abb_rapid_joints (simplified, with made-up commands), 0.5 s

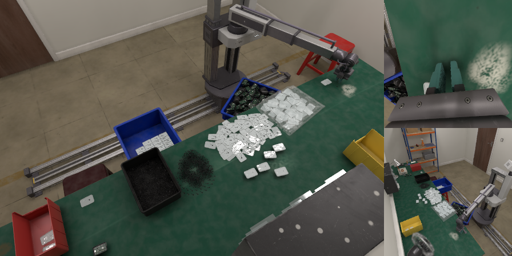R joints -19 177 235 12 -89 -85, 811 298 772, -5 20 -98, 97 24 0, 15. Torso joints 481. Base. Camera 1360 -1136 1917, -51 27 -82, 50 87 -3
MoveAbsJ [-18.8,176.9,235.3,12.0,-88.8,-85.1], v10, fine, tool0;
g_MoveTo 14.6;
Set_torso [481.3];
Set_base [0.0,0.0,0.0];

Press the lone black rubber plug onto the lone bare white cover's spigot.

MoveAbsJ [-18.3,179.4,237.3,11.9,-89.7,-89.0], v20, fine, tool0;
